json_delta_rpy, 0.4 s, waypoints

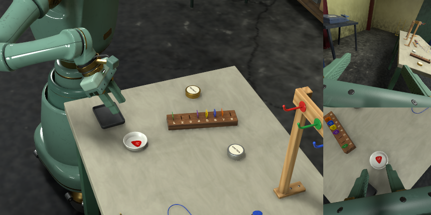R 467 -487 138, 51 8 -86, 14 -99 0, 38. L 428 416 252, 85 -50 -15, -51 -86 -2, 110. Camera 1042 -1468 1097, -31 69 -65, 91 42 1

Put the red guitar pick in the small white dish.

{"done": true}
